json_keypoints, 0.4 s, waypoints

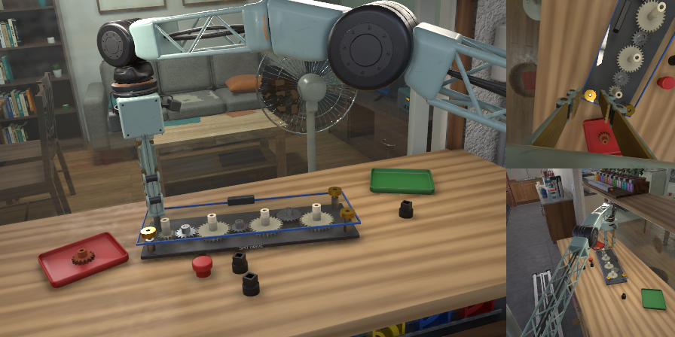R 741 812 71, 0 0 -100, -100 -5 0, 44. Base. Camera -226 816 495, 91 -22 -36, -26 -96 -7
{"arm": {"points": [740.7, 812.0, 191.3, 773.2, 813.4, 71.4, 708.9, 810.2, 71.2]}, "base": [0.0, 0.0, 0.000]}

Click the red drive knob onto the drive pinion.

{"arm": {"points": [739.1, 811.3, 207.2, 777.0, 813.0, 87.3, 701.6, 809.1, 87.2]}, "base": [0.0, -0.5, 0.000]}
